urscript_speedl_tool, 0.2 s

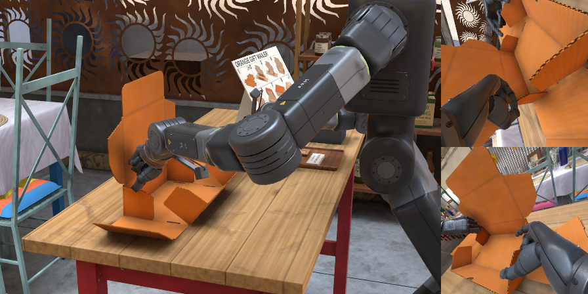R -23 488 1518, -28 45 -85, -95 -1 31, 59, tips 16 -4 124, 15 97 125, 6 43 74, -10 40 66, -21 39 59. L -196 499 1308, -61 78 9, -15 1 -99, 0, tips 17 -41 106, 19 -50 107, 7 -45 63, -10 -43 56, -22 -42 51. Base. Camera 574, 0 29 96, 100 0 0

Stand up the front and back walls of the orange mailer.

speedl(in_tool([-0.003, 0.083, 0.002, -0.04, 0.00, 0.02]), a=5) # right
rq_move(100) # right
set_thumb([0.000, 0.000, 0.000]) # right
set_index([0.000, 0.000, 0.000]) # right
set_middle([0.000, 0.000, 0.000]) # right
set_ring([0.000, 0.000, 0.000]) # right
set_little([0.000, 0.000, 0.000]) # right
speedl(in_tool([0.000, 0.000, 0.000, 0.00, 0.00, 0.00]), a=5) # left
rq_move(255) # left
set_thumb([0.000, 0.000, 0.000]) # left
set_index([0.000, 0.000, 0.000]) # left
set_middle([0.000, 0.000, 0.000]) # left
set_ring([0.000, 0.000, 0.000]) # left
set_little([0.000, 0.000, 0.000]) # left
set_base([0.000, 0.000, 0.00])
